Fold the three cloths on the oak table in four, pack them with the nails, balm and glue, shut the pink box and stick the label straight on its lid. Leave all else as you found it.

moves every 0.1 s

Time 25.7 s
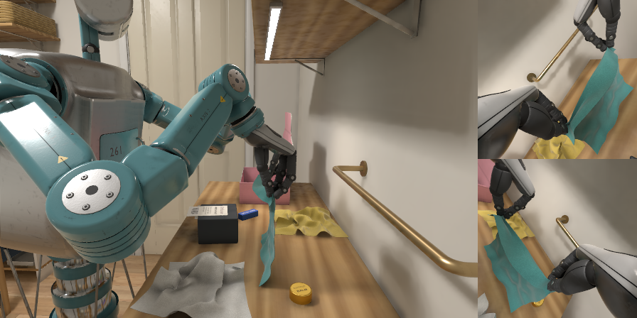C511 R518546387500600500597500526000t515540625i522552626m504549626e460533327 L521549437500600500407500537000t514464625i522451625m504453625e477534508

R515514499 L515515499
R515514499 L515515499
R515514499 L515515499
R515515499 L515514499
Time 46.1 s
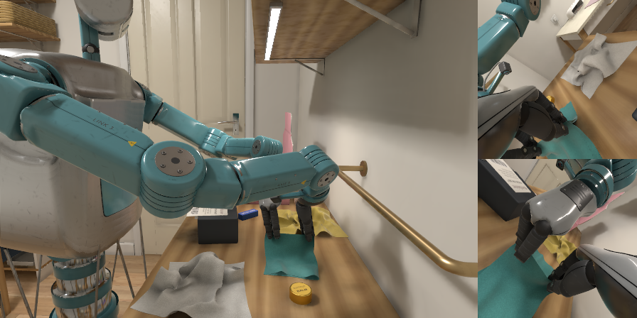C511 R541580413514599503506496600000t515538626i522550626m504550626e474531355 L519580414514599496506503600000t514466625i521452625m504450626e478537499

R501483502 L500483503
R501482502 L500483502
R501482502 L500483502
R500483502 L500483502
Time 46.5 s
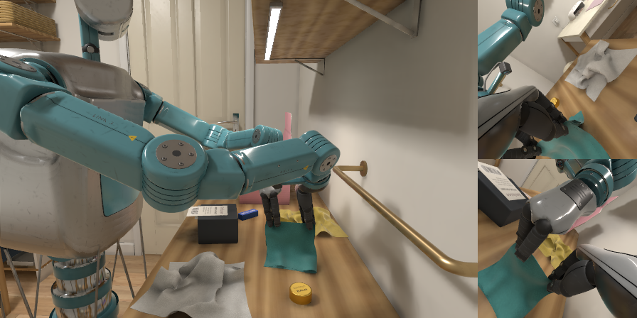C511 R542573414514599503506496600000t515538626i522550626m504550626e475528354 L520573415514599496506503600000t514466625i521452625m504450626e479534501

R500483502i498492497 L500483502
R501483502 L500483502
R501485502 L500485502
R500487502 L500487502
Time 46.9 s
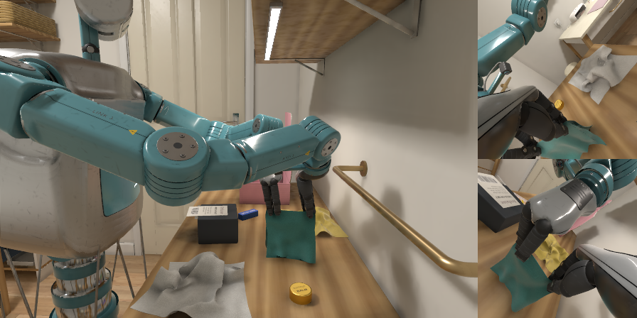C511 R542566414514599503506496600000t514538626i521550626m504550626e476525354 L520566416514599496506503600000t514466625i521452625m504450626e481531501

R500490502 L500490501
R501493501 L499493501
L499496501
R500499500
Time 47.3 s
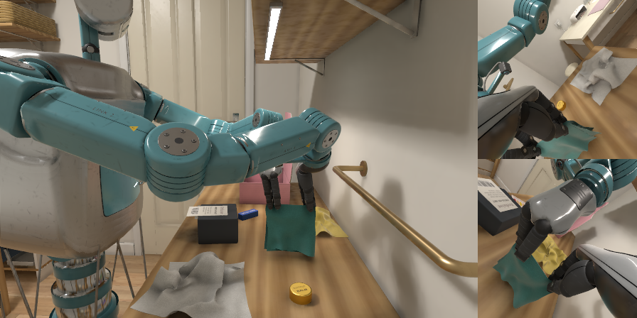C511 R542563415514599503506496600000t514538626i521550626m504550626e476524354 L520563416514599496506503600000t514466625i521452625m504450626e481530502

R500500500
hold
hold
hold
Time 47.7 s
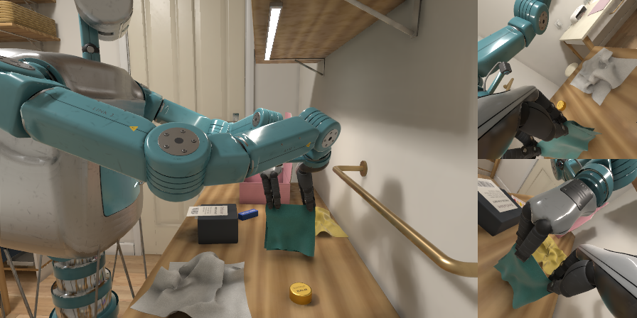C511 R542562415514599503506496600000t514538626i521550626m504550626e476524354 L520563416514599496506503600000t514466625i521452625m504450626e481529502

hold
hold
hold
hold
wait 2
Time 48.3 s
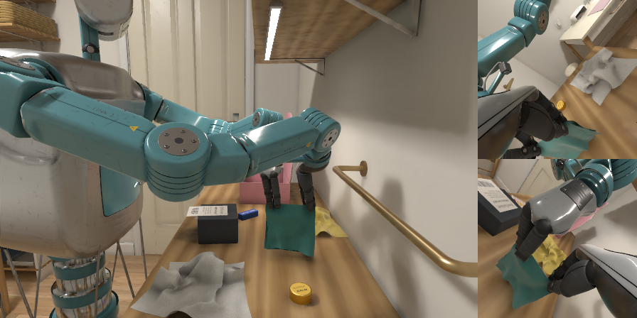C511 R542562415514599503506496600000t514538626i521550626m504550626e476524354 L520563416514599496506503600000t514466625i521452625m504450626e481529502

R500504500 L500504499
R500509499 L500509499
R500514498 L499513498
R500516495 L499515495
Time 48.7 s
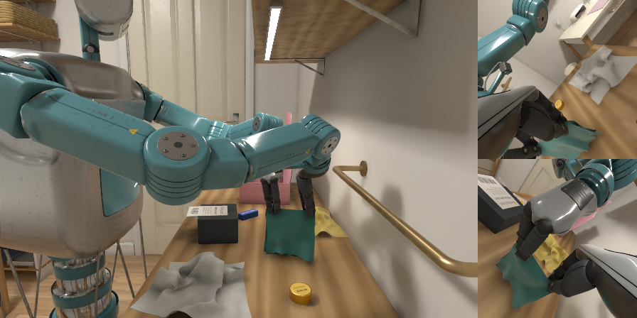C511 R542567414514599503506496600000t514538626i521550626m504550626e476525354 L520566416514599496506503600000t514466625i521452625m504450626e481531502

R500514491 L499514490
R500512486 L499512486
R499511484 L498512485
R499512485 L499513485
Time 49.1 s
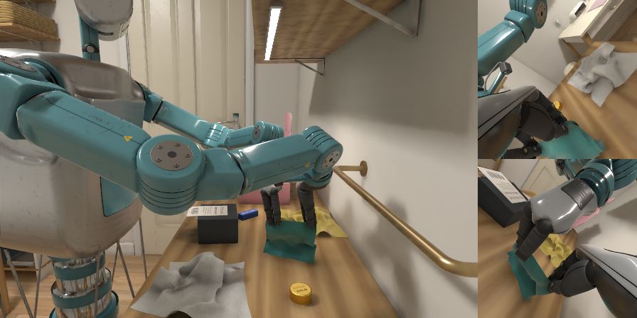C511 R541572409514599503506496600000t514538626i521550626m504550626e474528351 L519572410514599496506503600000t514466625i521452625m504450626e480533497

R500513486 L499514485
R500513485 L499514486
R499513485 L499513486
R499513486 L498513486
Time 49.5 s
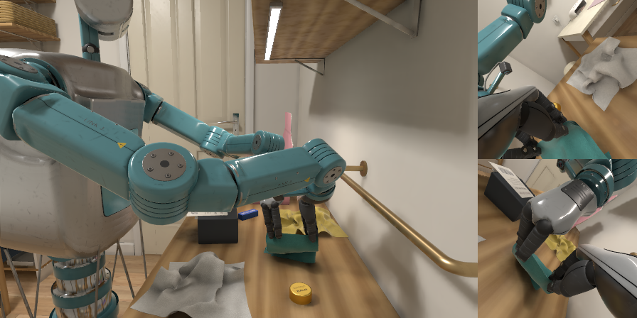C511 R541577403514599503506496600000t514538626i521550626m504550626e472531348 L519577404514599496506503600000t514466625i521452625m504450626e480535491

R499513486 L498513486
R500512486e498501493 L499513485e500501488
R500512486 L499513485
R500512485 L499513485
